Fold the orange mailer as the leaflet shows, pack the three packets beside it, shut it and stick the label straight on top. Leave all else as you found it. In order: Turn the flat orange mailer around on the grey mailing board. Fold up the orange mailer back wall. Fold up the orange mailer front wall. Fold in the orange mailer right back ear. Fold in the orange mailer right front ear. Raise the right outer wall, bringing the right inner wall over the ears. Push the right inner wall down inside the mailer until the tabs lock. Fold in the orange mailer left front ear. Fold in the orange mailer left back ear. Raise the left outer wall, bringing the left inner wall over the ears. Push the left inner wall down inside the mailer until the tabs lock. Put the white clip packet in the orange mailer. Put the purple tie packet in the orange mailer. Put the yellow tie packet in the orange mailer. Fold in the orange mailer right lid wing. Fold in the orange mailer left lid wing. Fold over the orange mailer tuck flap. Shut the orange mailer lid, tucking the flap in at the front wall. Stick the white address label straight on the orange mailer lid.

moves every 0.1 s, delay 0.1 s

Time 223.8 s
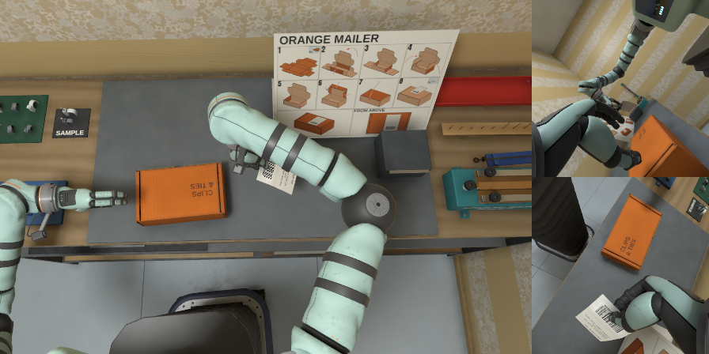C574 R493704316568569476436572525000t513534603i517542605m503543604e539660282 L411715298563576512423564497048t512491604i518431605m503430605e349718227

R450499498501530502500e462494511
R450499498500530502500
R450499498500530502500
R450499497501530501500
R451499497501530501500
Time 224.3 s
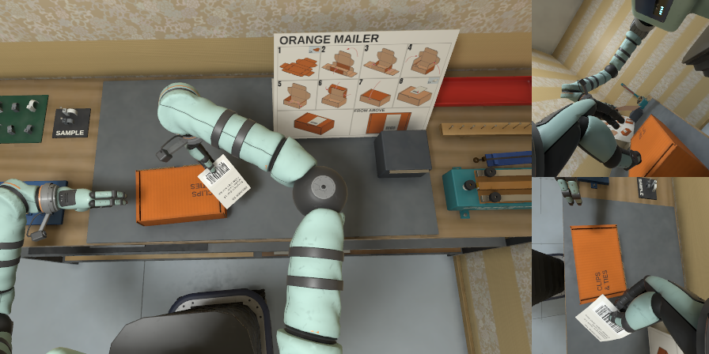C574 R464704315543570443459572557000t513534603i517542605m503543604e518656288 L411715298563576512423564497048t512491604i518431605m503430605e349718227

R453501497501530502500t499507497m501498499
R459511497501526502500
R468520497501520502500
R483515498501511501500
hold
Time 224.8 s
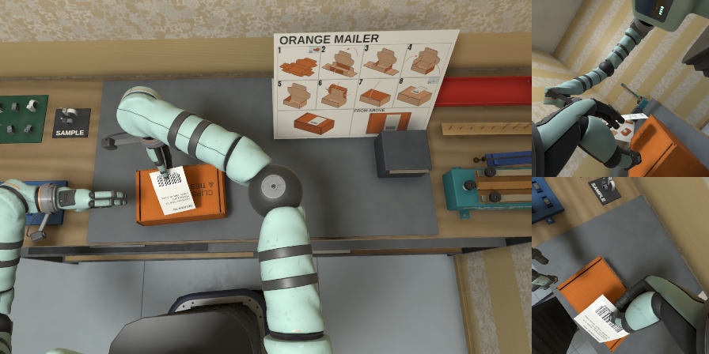C574 R439708313510571430491571570000t512533603i517542605m504543604e501656288 L411715297563576512423564497048t512491604i518431605m503430605e349718227

hold
R501499498500500501500
hold
R501498499
R501501500500501502500
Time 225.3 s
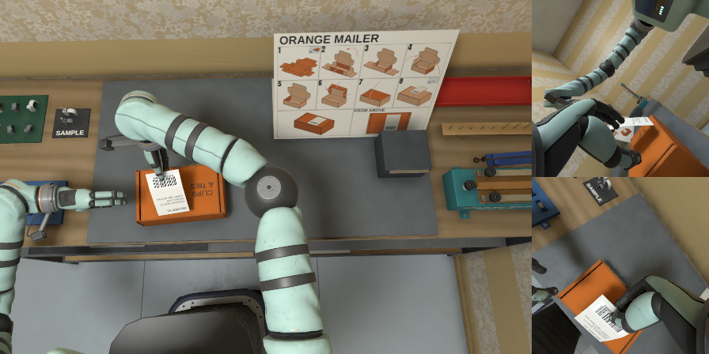C574 R438710313507571430493571570000t512533603i517542605m504543604e500657288 L411715297563576512423564497048t512491604i518431605m503430605e349718227

R501507501500504504500
R501509501500505504500
R501508500500503503500
R501509500501501502500
R501510501503501501500
